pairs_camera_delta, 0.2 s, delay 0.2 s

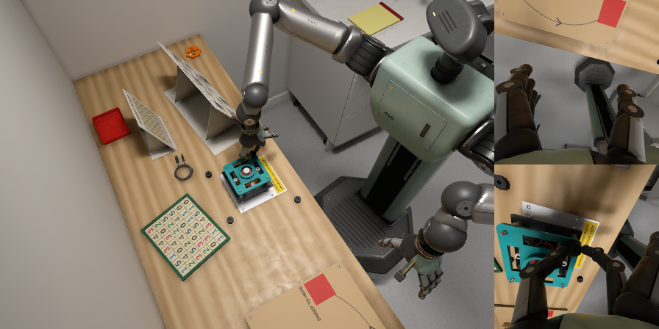R 23 -46 1311, 8 48 88, 67 -67 31, 19, tips 0 -23 145, 23 103 128, 0 15 147, -23 103 128. L 403 257 930, 4 51 86, -61 -67 43, 126, tips 0 76 145, 23 -74 147, 0 -74 147, -23 -74 147. Base. Camera 1222, -4 -51 -86

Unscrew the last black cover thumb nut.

R: position x=-1 y=-1 z=+0 rotation rx=-2.3 ry=-27.7 rz=-46.5 grip=-14 thumb thumb_x=+0 thumb_y=+7 thumb_z=-2 index index_x=+0 index_y=+0 index_z=+0 middle middle_x=+0 middle_y=-8 middle_z=-3 ring ring_x=+0 ring_y=+0 ring_z=+0 | L: position x=+0 y=+0 z=+0 | base forward=+0 left=+0 turn_left=+0.0
